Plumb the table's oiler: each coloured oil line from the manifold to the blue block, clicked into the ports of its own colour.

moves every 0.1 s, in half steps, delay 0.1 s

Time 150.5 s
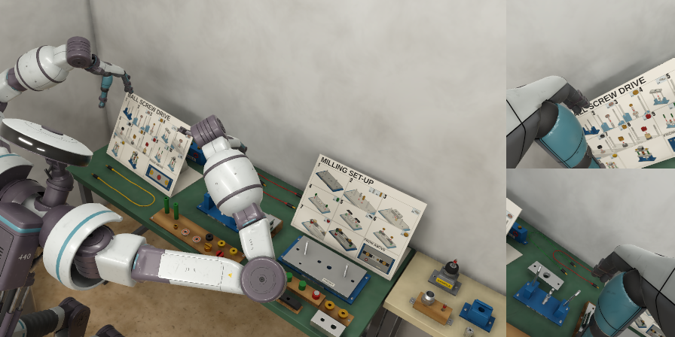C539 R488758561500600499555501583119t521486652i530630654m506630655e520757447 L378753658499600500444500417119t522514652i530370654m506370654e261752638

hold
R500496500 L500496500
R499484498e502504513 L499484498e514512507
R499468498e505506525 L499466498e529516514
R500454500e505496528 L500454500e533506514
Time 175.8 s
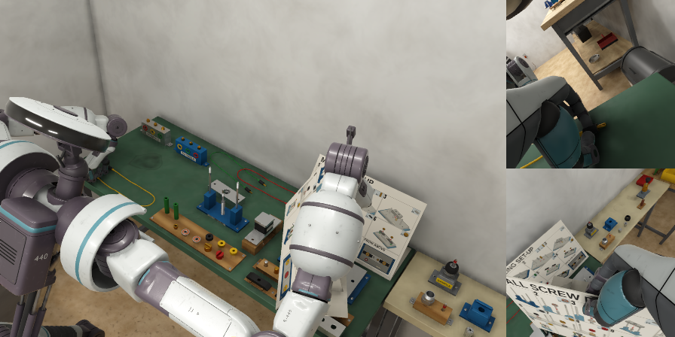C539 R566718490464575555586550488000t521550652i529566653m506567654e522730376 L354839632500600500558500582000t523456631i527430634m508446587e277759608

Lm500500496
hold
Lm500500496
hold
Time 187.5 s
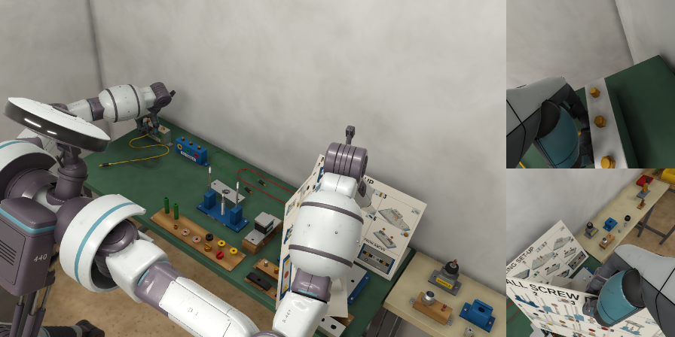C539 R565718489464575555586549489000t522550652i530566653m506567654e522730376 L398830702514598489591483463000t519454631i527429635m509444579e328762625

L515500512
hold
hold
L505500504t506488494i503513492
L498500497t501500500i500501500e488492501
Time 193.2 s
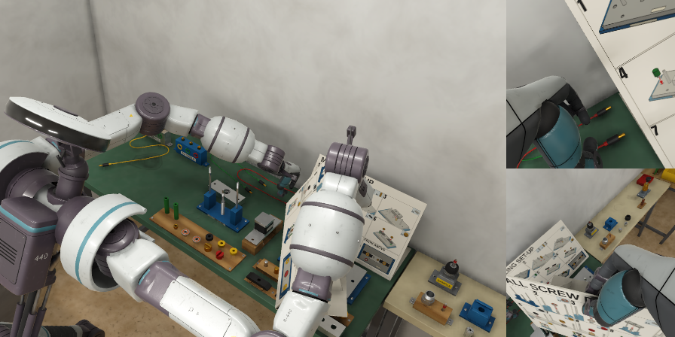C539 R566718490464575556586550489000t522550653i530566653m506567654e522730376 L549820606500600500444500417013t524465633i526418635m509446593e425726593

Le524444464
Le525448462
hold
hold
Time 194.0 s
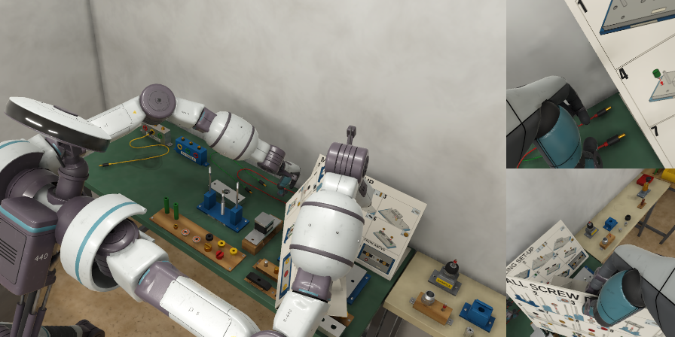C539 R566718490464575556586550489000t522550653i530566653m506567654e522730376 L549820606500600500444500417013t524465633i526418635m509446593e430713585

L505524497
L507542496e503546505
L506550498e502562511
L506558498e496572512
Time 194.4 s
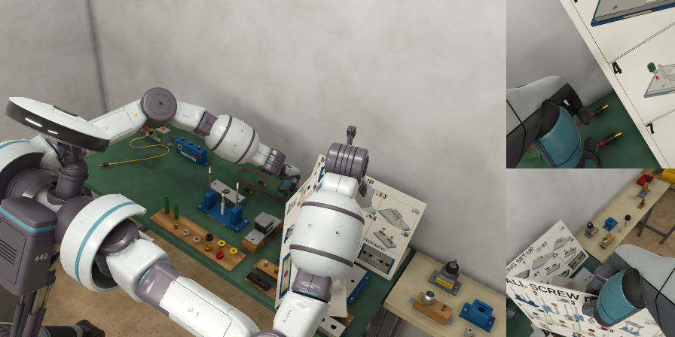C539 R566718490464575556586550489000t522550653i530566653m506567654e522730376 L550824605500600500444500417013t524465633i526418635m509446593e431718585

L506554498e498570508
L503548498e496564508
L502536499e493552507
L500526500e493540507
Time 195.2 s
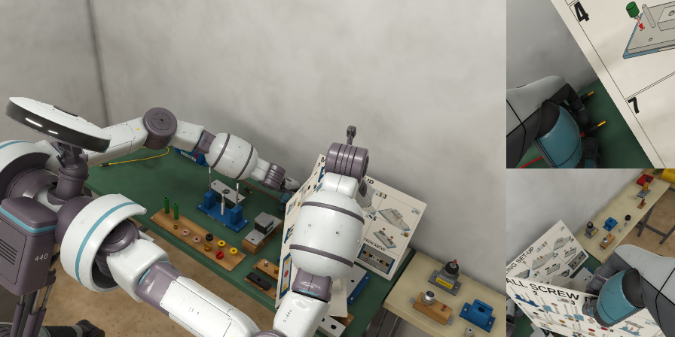C539 R566718490464575556586550489000t522550653i530566653m506567654e522730376 L552839605500600500444500417012t524465633i526419634m509446593e430739588

Lt500499500i500501501
Lt500496500i500504501
Le495512503
Lt500496500i500504500
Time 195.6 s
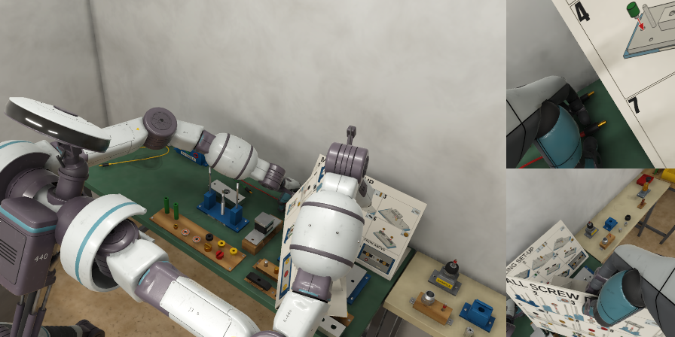C539 R566718490464575556586550489000t522550653i530566653m506567654e522730376 L552839605500600500444500417010t524464633i526420635m509446593e430739588

Li500505500
hold
Lt500498500i500504501
Lt500497500i500504501
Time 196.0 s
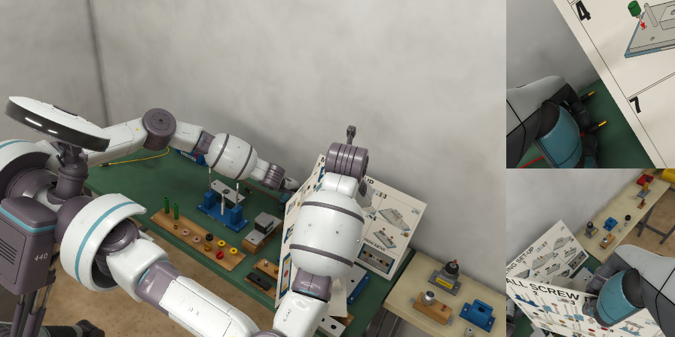C539 R566718490464575556586550489000t522550653i530566653m506567654e522729376 L551839605500600500444500417004t524460633i527426635m509446593e429740588

Lt500496500i500504501
Lt501497498i501503498
Lt502488494i502510494m500500497
Lt503481489i504518489m500501496
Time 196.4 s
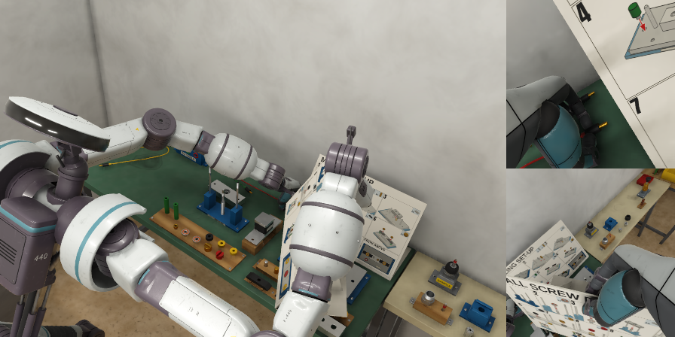C539 R565718490464575556586550489000t522550653i530566653m506567654e522729376 L551839605500600500444500417001t524459634i527429635m509446593e429740588

Lt503479488i504519488m500501496
Lt503478488i504520488m500500496
Lt503479489m500500496
Lm500500496
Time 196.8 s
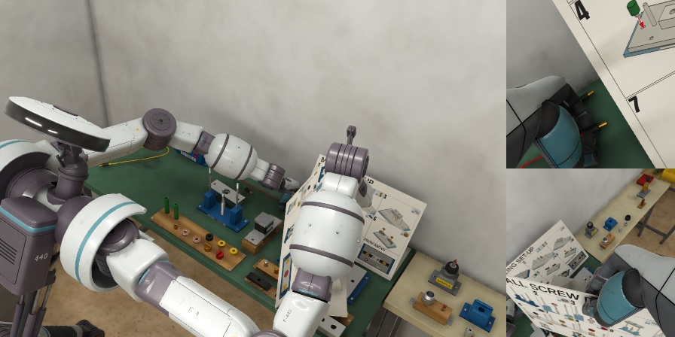C539 R566718490464575556586550489000t522550653i530566653m506567654e522729376 L551840605500600500444500417000t524456631i528430634m509446588e429740588

Lm500500496
hold
Lm500500496
L500502500
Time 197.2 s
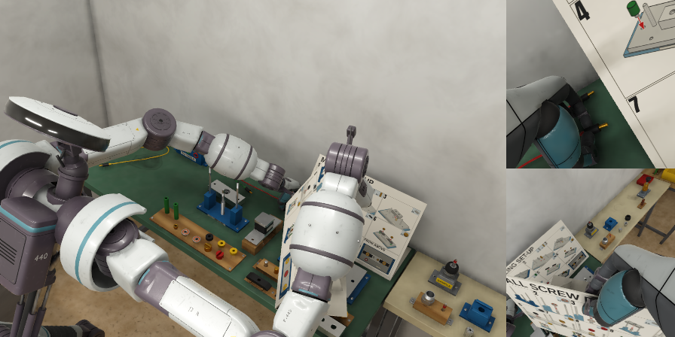C539 R566718490464575556586550489000t522550653i530566653m506567654e522729376 L551839605500600500444500417000t523456632i528430634m509446583e429740588

hold
Lm500498498
hold
hold
hold
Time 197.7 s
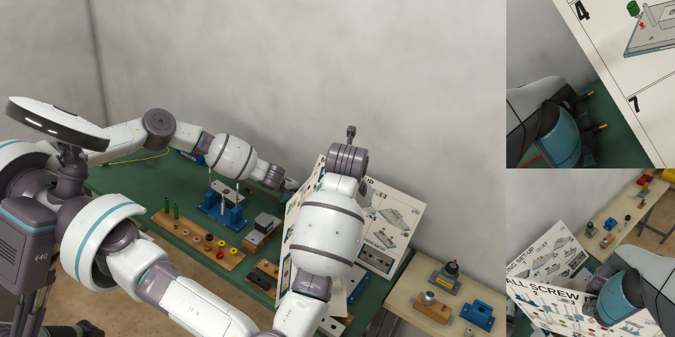C539 R566718490464575556586550489000t522550653i530566653m506567654e522729376 L551839605500600500444500417000t523456632i528430634m509444579e429740588

L497490499e490502510
L488476503e478506525
L464458515e449508554
Rt508540479i498472485 L439446527e422508574
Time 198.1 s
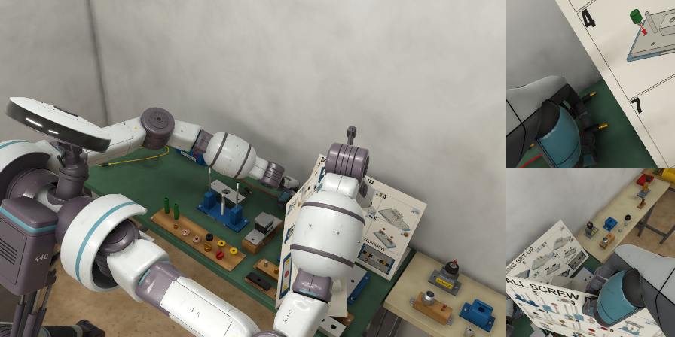C539 R566718490464575556586550489000t522550653i530566653m506567654e522730376 L550836605500600500444500417000t523456632i528430635m509444579e427741590

L413448540500496500500e406494583
L397454548498494501500e404474579
L389468551497488502500t505480490i504521487e401466572
L388474552497482502500e405468562
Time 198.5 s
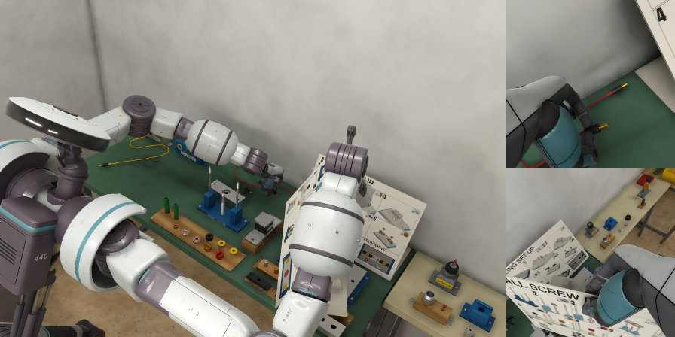C539 R565718490464575556586550489000t522550653i531566653m506567654e522730376 L532827613500600500446500416000t523456632i528430635m509444579e410739606

L386480553497478502500e411474553
L386484556495474503500e413478547
L386486556495468503500e416482540
L384490554496464505500e423482533
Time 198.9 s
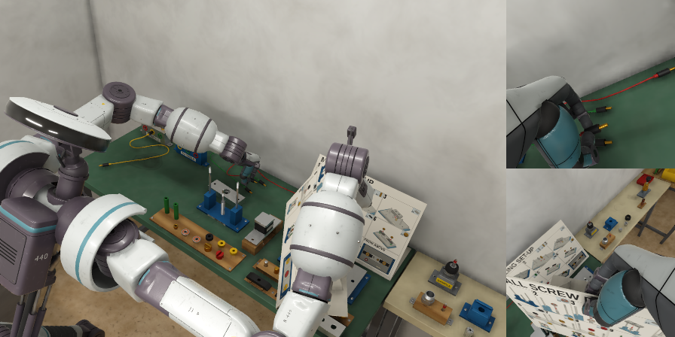C539 R566718490464575556586550489000t522550653i531566653m506567654e522730376 L509822624500600498461499408000t523456632i527430635m509444579e390734617

L385492551496460505500e427482528
L384492550493456504500e428488525
L380498547493452504500e428494522
L379500546492446503500e429498519
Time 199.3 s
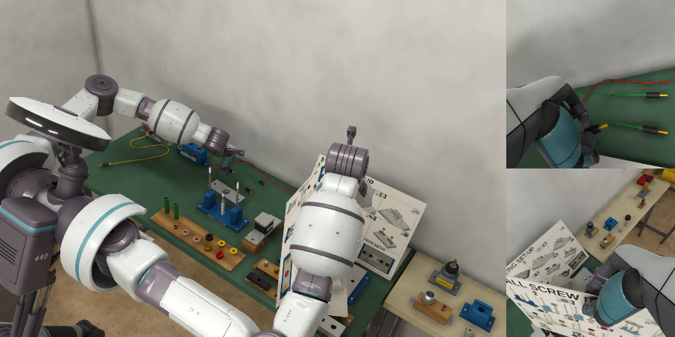C539 R566718490464575556586550489000t522550653i531566653m506567654e522730376 L485820634500600495489495401000t523456632i527430635m509444579e374731624

L379502543492438503500e434504516
L380504538492432503500e439508513
L388506530491428501500e448500509
L399510525491426501500e458500506
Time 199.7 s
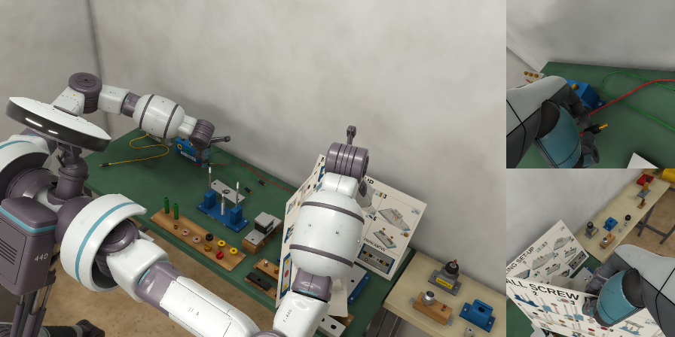C539 R566718490464575556586550489000t522550653i531566653m506567654e522730376 L461821641503600491533490406000t523456632i527430635m509444579e359732627

L414514522491426501500e465510505
L427522521490426500500e473524504
L449524528493432497500e484528501
L469532533494442499500e502530499
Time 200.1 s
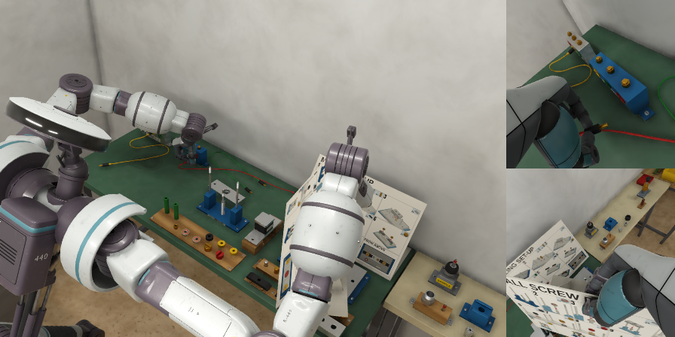C539 R566718490464575556586550489000t522550653i531566653m506567654e522730376 L444824646511599489575484435000t523456632i527430635m509444579e350734628

L496530537497466499500
L514526539498486501500
L520518533
L516508523
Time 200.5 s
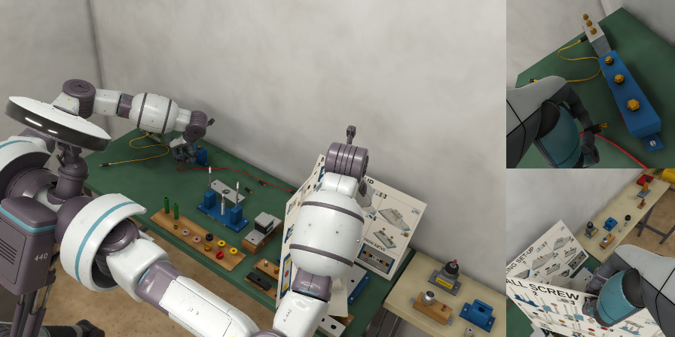C539 R566718490464575555586550488000t522550653i531566653m506567654e522729376 L444829653514598489586482453000t523456632i527430635m509444579e352739628

L508502512t506479490i505521486
hold
hold
hold
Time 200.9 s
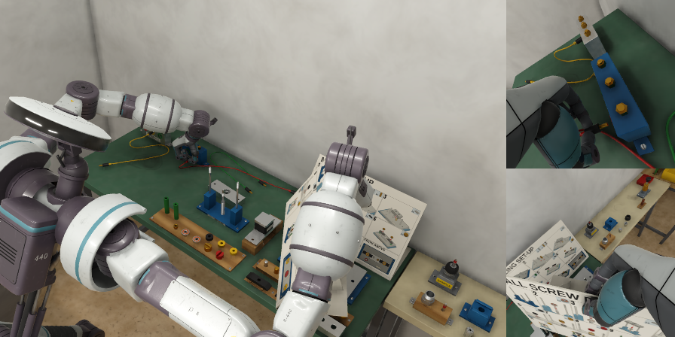C539 R566718490464575556586550489000t522550653i531566653m506567654e522729376 L446830655514598489586483453000t524456632i527430635m509444579e355740627

L502498503
L506496508
L508496509
L508498509
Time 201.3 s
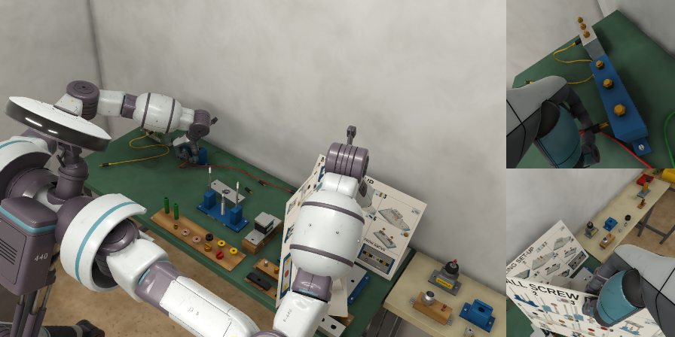C539 R566718490464575556586550489000t522550653i531566653m506567654e522729376 L446830656514598489586483453000t524456632i527430635m509444579e355740627

L506500508
L506500508
L506500508
L506500508
